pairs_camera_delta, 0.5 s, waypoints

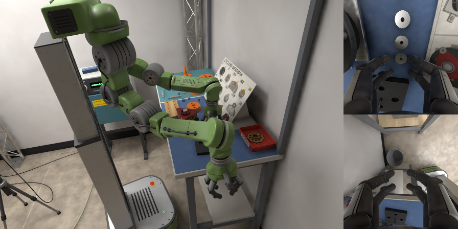R 177 254 719, 20 80 57, -97 25 -1, 25, tips 18 -20 146, 18 21 147, -18 21 147, -18 -20 147. L 227 71 1181, 10 83 56, 98 -18 8, 33, tips 19 24 146, 18 -25 146, -18 -24 146, -18 25 146. Base. Camera 759, -11 -82 -56

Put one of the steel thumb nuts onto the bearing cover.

R: position x=+0 y=+0 z=+0 rotation rx=-0.1 ry=+0.0 rz=+0.0 index index_x=+0 index_y=+0 index_z=+0 middle middle_x=+0 middle_y=+0 middle_z=+0 ring ring_x=+0 ring_y=+0 ring_z=+0 | L: position x=+0 y=+1 z=+1 rotation rx=-0.1 ry=+0.1 rz=-0.1 grip=-1 thumb thumb_x=+0 thumb_y=-2 thumb_z=+0 index index_x=+0 index_y=+2 index_z=+1 middle middle_x=+0 middle_y=+1 middle_z=+1 ring ring_x=+0 ring_y=-2 ring_z=+1 | base forward=+0 left=+0 turn_left=+0.0
